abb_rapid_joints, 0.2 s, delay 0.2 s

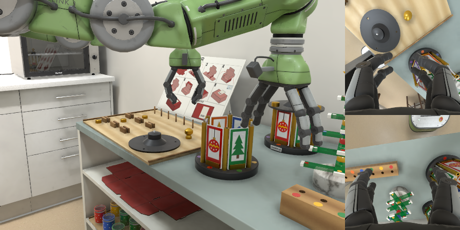R joints 18 -17 86 37 130 135 21, 484 -333 175, 0 0 -100, 0 100 0, 126, tips 18 -74 147, 18 74 147, -18 74 147, -18 -74 147. L joints -22 -7 74 41 53 -138 -140, 498 24 174, 0 0 -100, 82 -57 0, 43, tips 18 29 146, 18 -30 147, -18 -30 146, -18 29 146. Torso joints 819. Base. Camera 1 -714 353, 51 82 -25, 85 -52 1
T_ROB_R: MoveAbsJ [18.4,-17.1,86.0,37.3,129.7,134.8,21.4], vmax, fine, tool0;
T_ROB_R: g_MoveTo 126.1;
T_ROB_R: Set_thumb [18.4,-73.8,146.7];
T_ROB_R: Set_index [18.4,73.7,146.7];
T_ROB_R: Set_middle [-18.4,73.7,146.7];
T_ROB_R: Set_ring [-18.4,-73.7,146.7];
T_ROB_L: MoveAbsJ [-22.4,-7.0,73.9,41.3,52.7,-138.3,-139.9], vmax, fine, tool0;
T_ROB_L: g_MoveTo 43.1;
T_ROB_L: Set_thumb [18.4,29.4,146.3];
T_ROB_L: Set_index [18.4,-29.6,146.5];
T_ROB_L: Set_middle [-18.4,-29.7,146.3];
T_ROB_L: Set_ring [-18.4,29.5,146.1];
Set_torso [819.4];
Set_base [0.0,0.0,0.0];

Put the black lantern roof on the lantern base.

T_ROB_R: MoveAbsJ [18.4,-17.2,86.1,37.3,129.8,134.8,21.3], vmax, fine, tool0;
T_ROB_L: MoveAbsJ [-20.6,-11.9,75.9,43.7,52.1,-137.6,-137.5], vmax, fine, tool0;
T_ROB_L: g_MoveTo 43.2;
T_ROB_L: Set_thumb [18.3,29.5,146.3];
T_ROB_L: Set_index [18.4,-29.7,146.5];
T_ROB_L: Set_middle [-18.4,-29.9,146.2];
T_ROB_L: Set_ring [-18.4,29.6,146.0];
